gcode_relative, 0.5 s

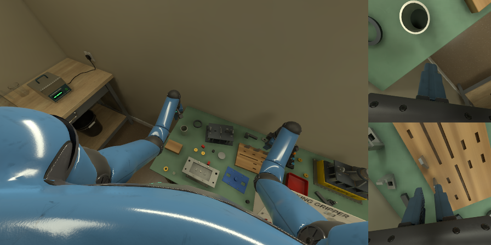R 538 -404 119, 0 0 -100, -91 41 0, 21. L 592 216 119, 1 0 -100, -50 86 0, 0. Base. Camera 97 18 902, 51 14 -85, 27 -96 0

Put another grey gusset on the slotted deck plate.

T1 G91 G1 X-11.9 Y-34.5 Z-12.6 A0.4 B0.2 C14.7 S21.2
